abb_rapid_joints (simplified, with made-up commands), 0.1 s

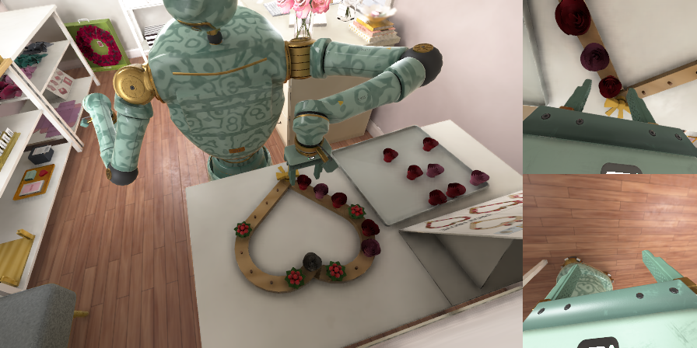R joints 38 27 141 126 89 139 30, -88 -485 698, -17 -6 -98, -93 -32 19, 110. L joints 122 48 -104 131 125 -98 116, 419 175 843, -1 0 -100, 7 -100 0, 64. Torso joints 167. Base. Camera 833 1 1398, -63 8 -77, 20 98 -6
T_ROB_R: MoveAbsJ [38.0,26.9,141.1,126.3,88.9,139.4,30.0], v10, fine, tool0;
T_ROB_R: g_MoveTo 110.0;
T_ROB_L: MoveAbsJ [121.7,47.6,-104.0,131.4,125.1,-97.7,116.0], v10, fine, tool0;
T_ROB_L: g_MoveTo 63.7;
Set_torso [166.7];
Set_base [0.0,0.0,0.0];

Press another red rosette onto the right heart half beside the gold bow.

T_ROB_R: MoveAbsJ [38.0,26.9,141.1,126.4,88.8,139.4,29.8], v10, fine, tool0;
T_ROB_L: MoveAbsJ [125.6,52.9,-102.8,132.8,131.2,-101.6,109.7], v300, fine, tool0;
